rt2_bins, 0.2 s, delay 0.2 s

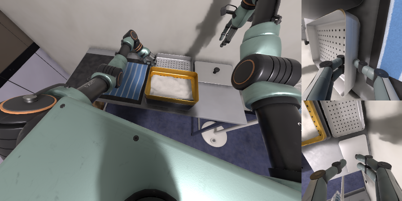R 712 -130 1077, 14 0 -99, 99 0 14, 24, tips 0 -21 145, 12 20 146, -12 20 147. L 676 227 833, 13 -63 -76, -16 75 -65, 0, tips 0 11 144, 12 -7 146, -12 -7 146. Base. Camera 115 25 1393, 42 17 -89, 37 -93 0

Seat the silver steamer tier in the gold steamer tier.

0 128 128 128 128 128 128 206 128 128 128 128 128 128 128 128 128 128 128 132 128 128 128 255 128 128 128 128 129 128 128 128 128 128 128 128
